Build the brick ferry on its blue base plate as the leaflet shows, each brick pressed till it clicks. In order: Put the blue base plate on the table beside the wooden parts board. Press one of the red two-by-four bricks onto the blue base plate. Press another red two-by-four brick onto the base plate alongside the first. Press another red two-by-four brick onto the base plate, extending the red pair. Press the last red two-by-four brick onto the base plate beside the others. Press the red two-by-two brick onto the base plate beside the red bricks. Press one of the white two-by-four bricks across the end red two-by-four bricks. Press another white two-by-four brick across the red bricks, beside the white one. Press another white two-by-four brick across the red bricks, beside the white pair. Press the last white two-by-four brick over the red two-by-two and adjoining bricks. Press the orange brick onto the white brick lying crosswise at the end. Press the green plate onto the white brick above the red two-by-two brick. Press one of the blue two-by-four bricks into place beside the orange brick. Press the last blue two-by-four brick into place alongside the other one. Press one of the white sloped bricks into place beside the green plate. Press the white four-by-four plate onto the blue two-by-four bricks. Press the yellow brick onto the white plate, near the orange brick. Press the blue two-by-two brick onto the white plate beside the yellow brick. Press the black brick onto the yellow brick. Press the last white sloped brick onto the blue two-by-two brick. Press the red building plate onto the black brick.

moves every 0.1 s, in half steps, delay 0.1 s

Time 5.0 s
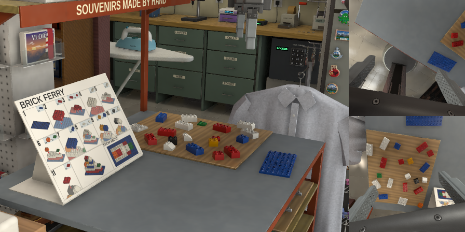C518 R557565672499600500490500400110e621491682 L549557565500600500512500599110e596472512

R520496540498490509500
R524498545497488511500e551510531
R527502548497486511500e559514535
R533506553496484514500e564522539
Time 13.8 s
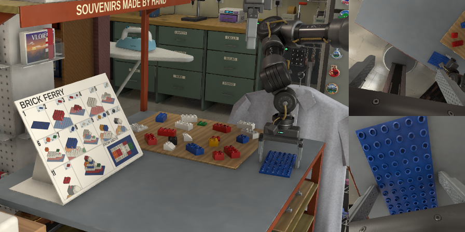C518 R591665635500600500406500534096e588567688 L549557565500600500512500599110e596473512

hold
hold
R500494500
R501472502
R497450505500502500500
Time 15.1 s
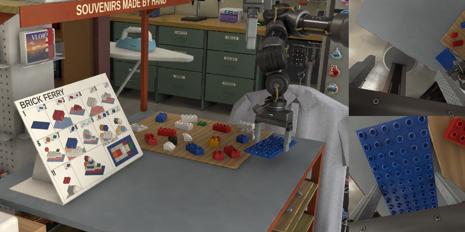C518 R585653642500600500425500566094e595555695 L549557565500600500512500599110e596472512

R482496518500538500500
R483496520500538500500
R483494520500536500500
R485496519500538500500
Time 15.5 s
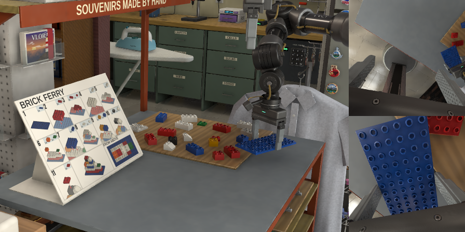C518 R581652646500600500446500584094e598553697 L549557565500600500512500599110e596473512

R486496517500538500500
R484496515501538502500
R484496515501538502500
R486496517500538500500
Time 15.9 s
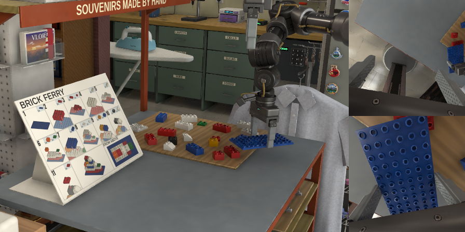C518 R578651650499600500471500596094e600553698 L549557565500600500512500599110e596473512

R486496517500538500500e505492503
R486496517500536500500
R484496517500536500500
R486496517500538500500
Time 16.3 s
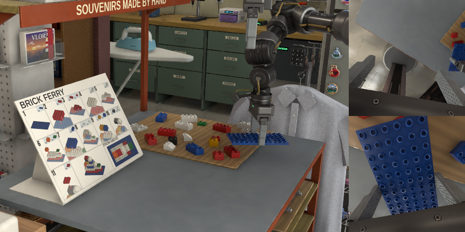C518 R574650654500600500500500600094e602552699 L549557565500600500512500599110e596472513

R484494517500538500500
R484494517500538500500
R485496519500538500500
R485496519500538500500
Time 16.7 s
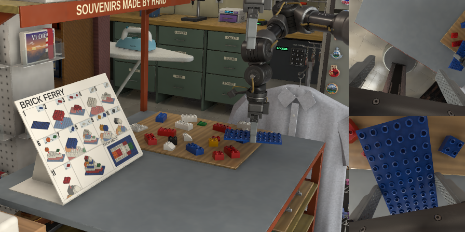C518 R572650657500600500524500597094e603552700 L549557565500600500512500599110e596472513

R485496519502536499500
R483494520502538499500
R481494520500538500500
R481494520500538500500e502492501
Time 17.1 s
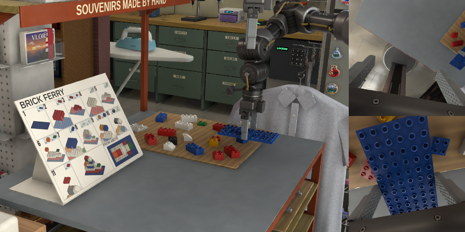C518 R568649661500600500549500587094e604552701 L549557565500600500512500599110e596472513

R480496523500538500500
R478494525501536502500
R476494530500534500500
R476492532500528500500
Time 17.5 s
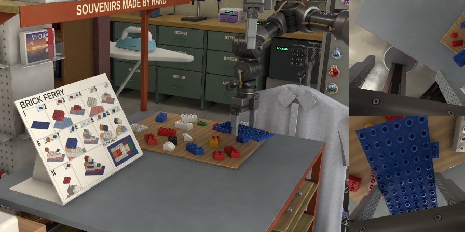C518 R564648666500600500570500571094e605551701 L549557565500600500512500599110e596473512

R484494522500516500500
hold
hold
R499500498
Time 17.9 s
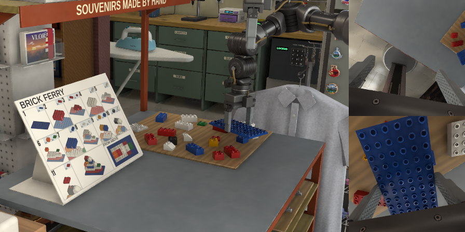C518 R561647670500600500577500564094e605551701 L549557565500600500512500599110e596473512

hold
B500500504
B500500515
B500500531
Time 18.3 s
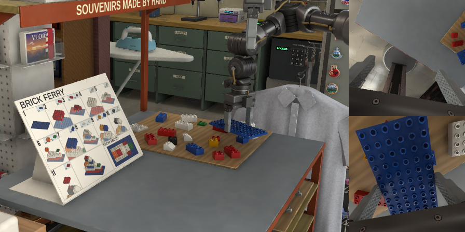C518 R560647669500600500577500564094e603551700 L549557565500600500511500599110e597473511

R499498496 L498500494 B500500547
R498498492 B500500559
B500500567
R499498496 L501500496 B500500571
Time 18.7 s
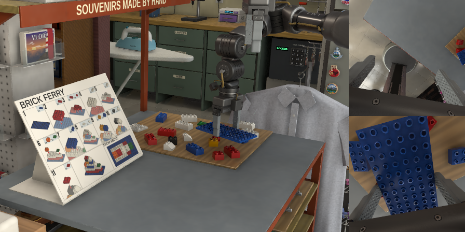C518 R544647652500600500566500575094e579551688 L549557548500600500496500600110e605473501

B500500570
B500500565
B500500554
B500500542
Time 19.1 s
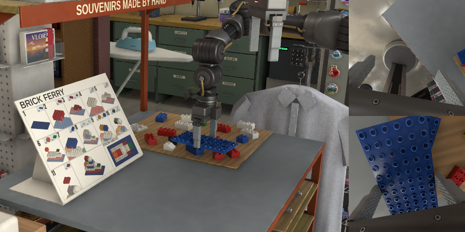C518 R526647626500600500550500587094e554551669 L552557524500600500476500597110e616472491

R501500504 B500500527
hold
R502500506 L500500506
hold
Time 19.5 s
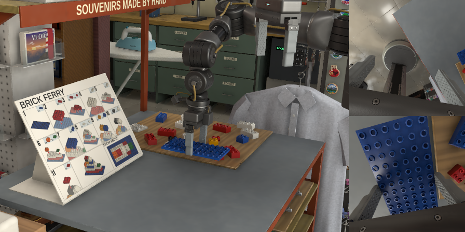C518 R522647617500600500544500590094e549551664 L555557517500600500470500595110e619472488

hold
hold
hold
hold
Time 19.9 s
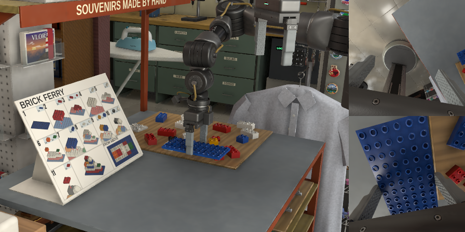C518 R522647617500600500544500590094e549551664 L554557518500600500470500595110e619473489

hold
hold
R501518504
R504538505
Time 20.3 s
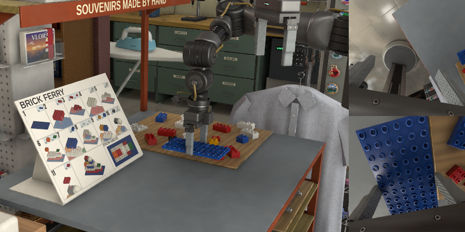C518 R522647618500600500544500590094e549552664 L554557518500600500470500595110e619473489

R504546505500502500500
R503544503
R501542504
R501540502
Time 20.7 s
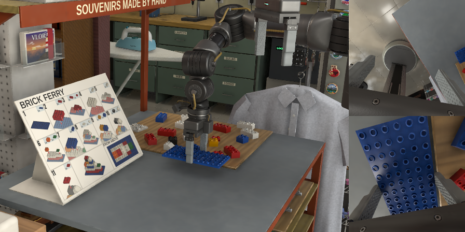C518 R523658619500600500545500589094e549557664 L554557518500600500470500595110e619473489

R502524499
R501508498
hold
hold
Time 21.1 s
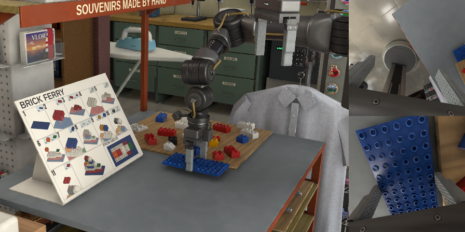C518 R523661619500600500545500589094e548559663 L554557517500600500470500595110e619473489

R500510500
R500520500
R500520500
R500514500500502500514
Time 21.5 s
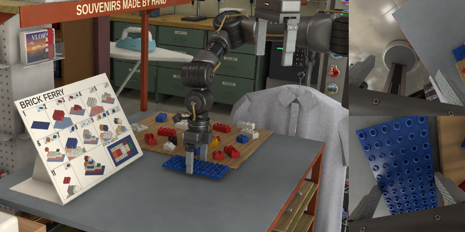C518 R523664619500600500545500589094e548561663 L554557518500600500470500595110e619473489

hold
hold
hold
R501494504
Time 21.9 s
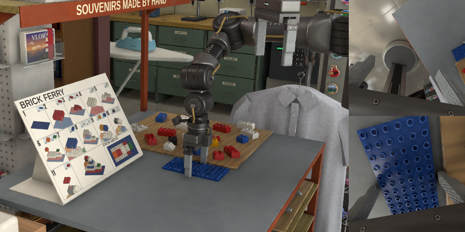C518 R523665618500600500545500589108e548561662 L554557517500600500470500595110e619473489

R500472506
R497446518
R489440545502498499500e520462532
R480452573502496499500e529468541
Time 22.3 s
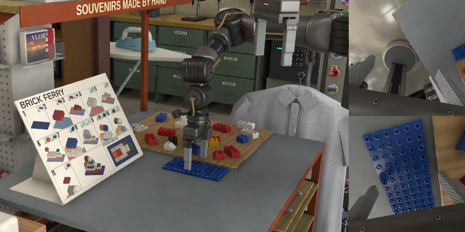C518 R522657622500600500545500589108e550557666 L554557517500600500470500595110e619473489

R471472597500494500500e538478549
R466488609500494500460
R464494615500494500460
R466494615500494500460
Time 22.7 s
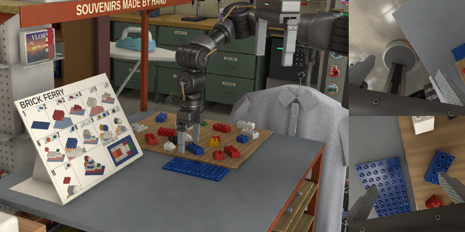C518 R515653644500600500541500591096e558554675 L554557518500600500470500595110e619473489

R466494615500492500460
R465494613502492499470
R465494613502492501500
R465496613501494502500
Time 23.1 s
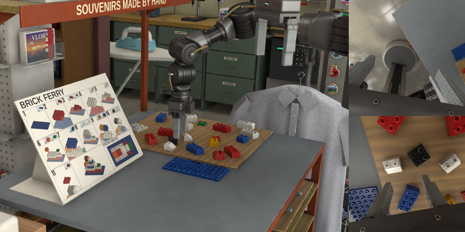C518 R508652667500600500536500593051e561554678 L554557517500600500470500595110e619473489

R466498615500494500500
R467500610502494499500
R470506595
R478512572502498501500e467540460
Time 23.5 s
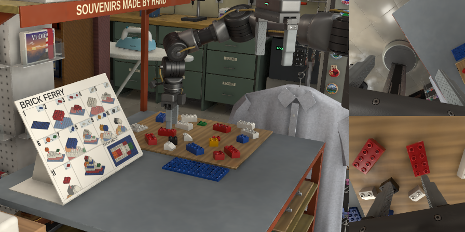C518 R502652689501600500533500594051e556558673 L554557518500600500470500595110e619473489

R487510539e479532471
hold
R498500501
R502498499500500500500
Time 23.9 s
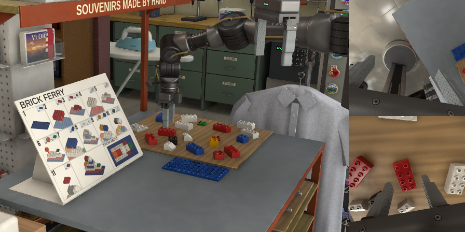C518 R500653695500600500532500595051e553562670 L554557518500600500470500595110e619472489

hold
hold
R495516497500494500500
R493530498500488500500
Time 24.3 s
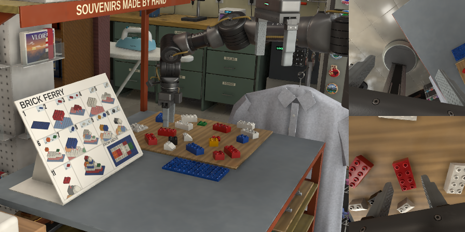C518 R500654694500600500531500595051e553562669 L554557518500600500470500595110e619472489

R495534497
R498530499
R500522500
R500514500
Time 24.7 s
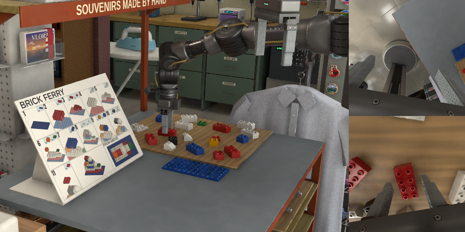C518 R499661694501600500527500596051e551568666 L554557518500600500470500595110e619472489

R500506500
hold
R500500500
R499500498500500500467
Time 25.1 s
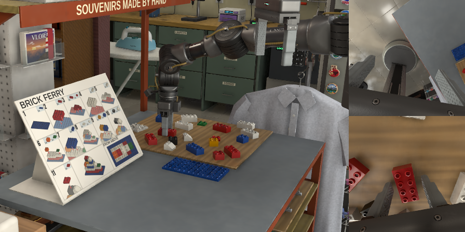C518 R499661694500600500527500596051e551568665 L554557518500600500470500595110e619472489

hold
hold
hold
R500498500
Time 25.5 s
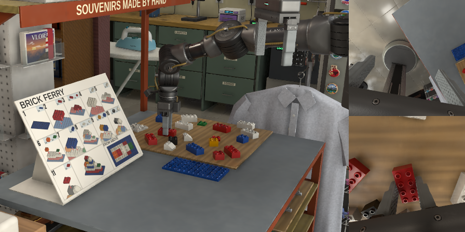C518 R499662694500600500527500596030e551569665 L554557518500600500470500595110e619472489

hold
R500494500
R501476498
R503456489
R509452466
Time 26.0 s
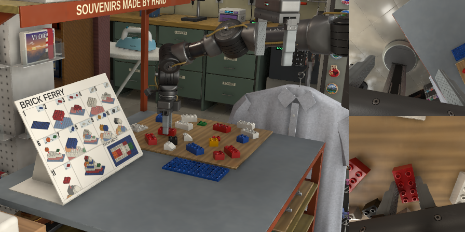C518 R499659694500600500527500596030e552564668 L554557518500600500470500595110e619472489

R516460441500502500500
R521476416500504500500
R522490401500508500500
R522498393498508501500
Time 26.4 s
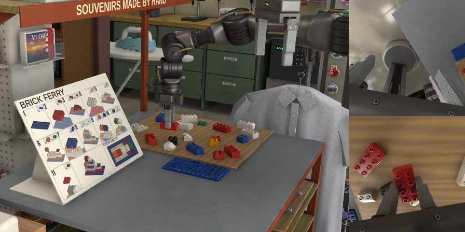C518 R502652681500600501529499596030e559558676 L555557518500600500470500595110e619472489

R524502392498510499500
R524504394499510498500e492496494
R524504392499510498500e485496486
R524502392498510501500e485500486
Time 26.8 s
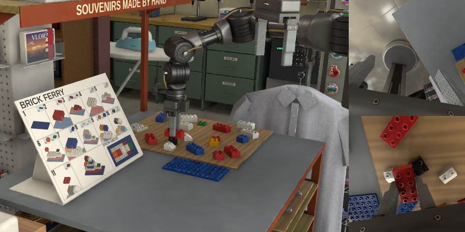C518 R507652659500600501536499593030e558557676 L554557518500600500470500595110e619472489

R524502394498510501500e480504481
R524506394500510500500
R524512399499508498500
R517520419
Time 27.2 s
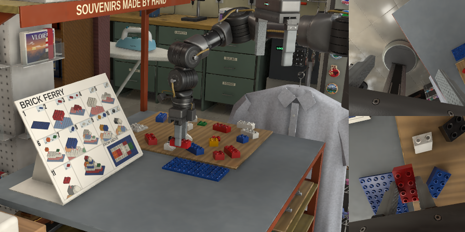C518 R511653638500600500543500590030e554558670 L554557518500600500470500595110e619473489

R512528444500504500500
R506522473
R503510491
hold
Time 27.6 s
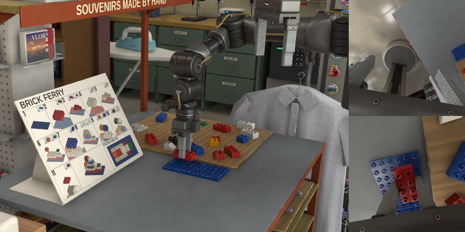C518 R514658627500600501545500589030e551561667 L554557517500600500470500595110e619473489

hold
hold
R500506500
R501514502
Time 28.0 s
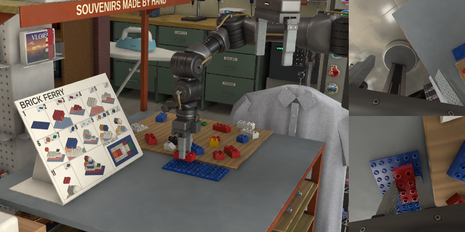C518 R514658628500600500545500589030e551561667 L554557517500600500470500595110e619473489

R501516502
R500514500
R500514500
R502516499
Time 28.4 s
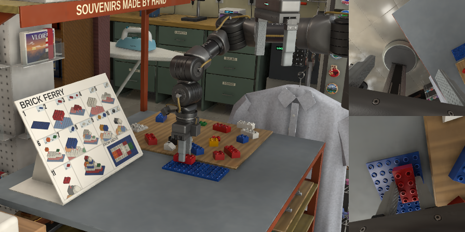C518 R514661628500600500545500589030e550563666 L554557518500600500470500595110e619473489

R502518499
R502524499
R502524499
hold
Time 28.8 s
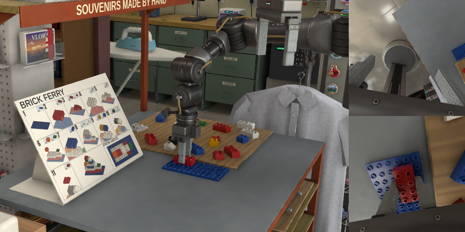C518 R514662628499600501545500589030e550563666 L555557517500600500470500595110e619473489

hold
hold
R502510499
R502500499499500498513
hold
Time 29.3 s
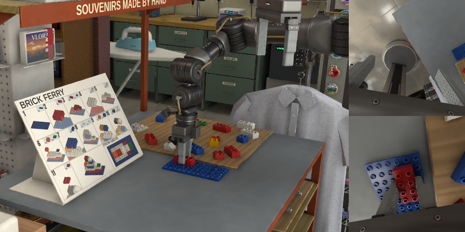C518 R514662628500600500545500589030e550563666 L555557517500600500470500595110e619473489

R502498499
hold
hold
R500500500
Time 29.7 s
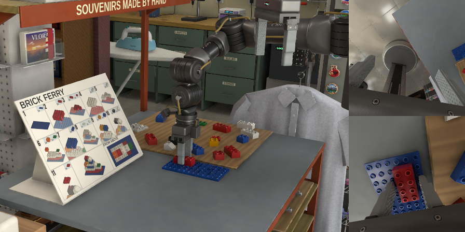C518 R514662628500600500545500589043e550563666 L554557517500600500470500595110e619473489

R500496500
R501472504
R505448511500500500540
R514442533500492500500
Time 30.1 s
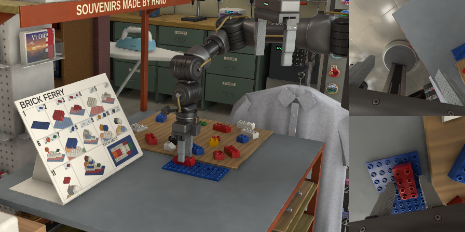C518 R514657629500600500545500589043e552561668 L554557517500600500470500595110e619473489

R528454556500482500500e540470550
R536472579500472500500e554478561
R539488586500466500500e560488561
R538498585500462500500
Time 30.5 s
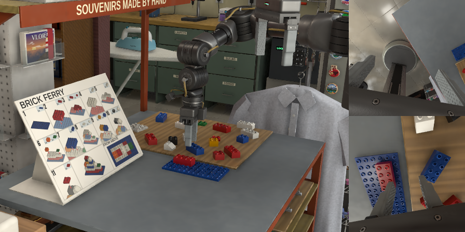C518 R521650643500600500528500596043e562556679 L554557518500600500470500595110e619473489

R536502577500462500500
R532500572500462500500
R532500570500462500500
R531500568500462500500
